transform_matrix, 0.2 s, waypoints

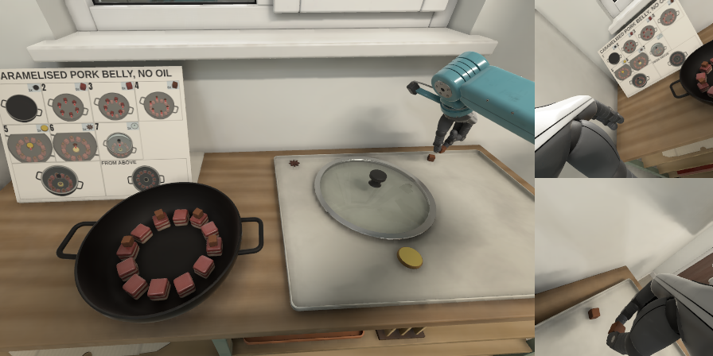R 497 -678 78, 0 0 -100, -6 -100 0, 4, tips 15 32 124, 16 59 125, 6 44 72. L 410 330 264, 0 1 -100, -100 0 0, 96, tips 15 12 123, 21 -106 124, 4 -106 125. Base. Head -26 42. Camera 218 -36 437, 67 -32 -66, -43 -90 0
right matrix: 0.998 -0.060 0.002 0.497 -0.060 -0.998 0.002 -0.678 0.002 -0.002 -1.000 0.078; gripper: 0.004; thumb: 0.015 0.032 0.124; index: 0.016 0.059 0.125; middle: 0.006 0.044 0.072
left matrix: 0.001 -1.000 -0.001 0.410 -1.000 -0.001 0.005 0.330 -0.005 0.001 -1.000 0.264; gripper: 0.096; thumb: 0.015 0.012 0.123; index: 0.021 -0.106 0.124; middle: 0.004 -0.106 0.125
base: 0.000 0.000 0.000
head: -0.447 0.725

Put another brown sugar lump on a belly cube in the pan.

right matrix: 0.968 0.249 0.000 0.496 0.249 -0.968 0.001 -0.572 0.000 -0.001 -1.000 0.117; gripper: 0.000; thumb: 0.016 0.043 0.121; index: 0.017 0.050 0.122; middle: 0.006 0.044 0.068
left matrix: 0.000 -1.000 0.000 0.410 -1.000 0.000 0.000 0.330 0.000 0.000 -1.000 0.264
head: -0.444 0.726
